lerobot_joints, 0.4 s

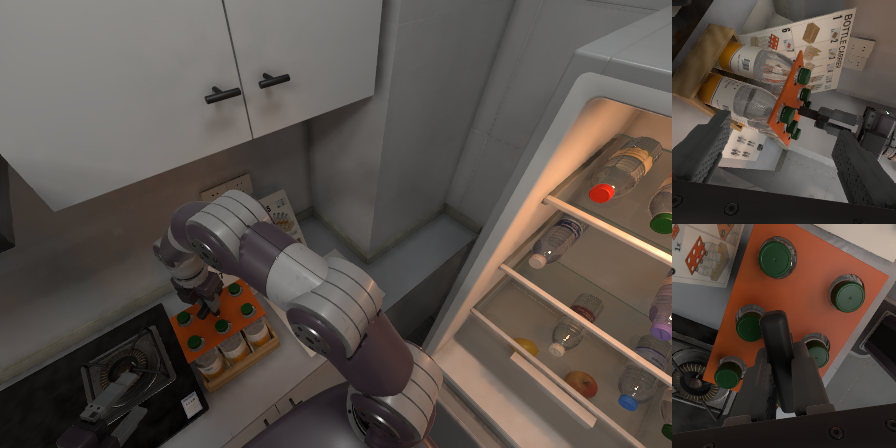R joints -22 39 24 72 0 44 -105, 501 -15 1077, 0 0 -100, -80 -61 0, 19. L joints 38 28 57 100 -85 -68 -95, 393 190 1067, 62 -69 -38, 26 -28 93, 94. Torso joints 883. Base. Head -36 46. Camera 8 -46 1760, 56 -41 -72, -59 -81 0
{"right_j1.pos": -21.6, "right_j2.pos": 39.0, "right_j3.pos": 24.3, "right_j4.pos": 72.5, "right_j5.pos": -0.2, "right_j6.pos": 44.0, "right_j7.pos": -105.5, "right_grip.pos": 20, "left_j1.pos": 38.4, "left_j2.pos": 28.4, "left_j3.pos": 56.6, "left_j4.pos": 100.0, "left_j5.pos": -84.6, "left_j6.pos": -68.1, "left_j7.pos": -95.1, "left_grip.pos": 100, "t1.pos": 883.1, "forward.pos": 0.0, "left.pos": 0.0, "turn_left.pos": 0.0, "pan.pos": -36.1, "tilt.pos": 46.0}

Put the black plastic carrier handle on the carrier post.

{"right_j1.pos": -21.5, "right_j2.pos": 39.7, "right_j3.pos": 24.4, "right_j4.pos": 72.1, "right_j5.pos": -0.3, "right_j6.pos": 43.6, "right_j7.pos": -106.1, "right_grip.pos": 0, "left_j1.pos": 38.4, "left_j2.pos": 28.4, "left_j3.pos": 56.6, "left_j4.pos": 100.0, "left_j5.pos": -84.5, "left_j6.pos": -68.1, "left_j7.pos": -95.1, "left_grip.pos": 100, "t1.pos": 883.1, "forward.pos": 0.0, "left.pos": 0.2, "turn_left.pos": 0.0, "pan.pos": -35.9, "tilt.pos": 46.0}
